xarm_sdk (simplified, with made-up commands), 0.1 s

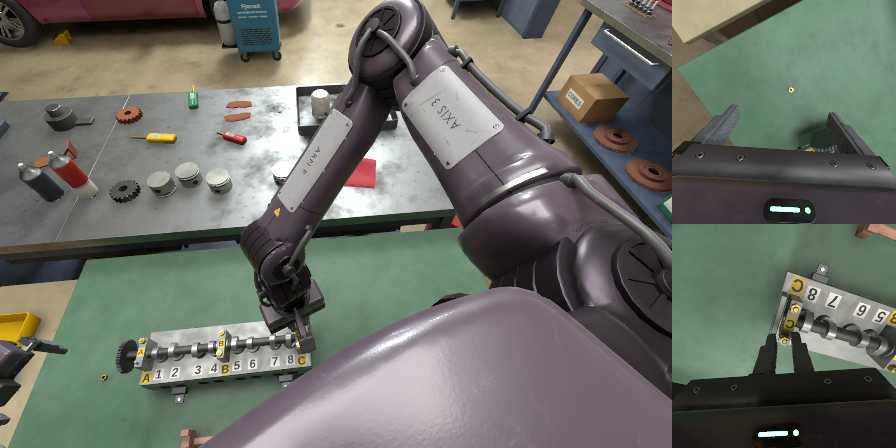R 332 -104 141, 0 0 -100, 14 99 -1, 17. L 505 340 186, 17 -1 -98, 49 -87 9, 110. Base. Head -36 54. Camera 115 -43 791, 47 -35 -81, -59 -81 0
right.set_servo_cartesian([332.3, -104.1, 140.9, -179.7, 0.0, 172.1])
right.set_gripper_position(135)
left.set_servo_cartesian([505.3, 339.7, 185.5, 174.7, -8.5, 30.1])
left.set_gripper_position(850)
base.move(0.0, 0.0, 0.0)
head.move(-36.0, 54.0)

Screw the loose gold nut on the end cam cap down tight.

right.set_servo_cartesian([332.2, -103.6, 141.0, -179.7, 0.0, 172.1])
right.set_gripper_position(3)
left.set_servo_cartesian([505.3, 339.7, 185.4, 174.7, -8.5, 30.1])
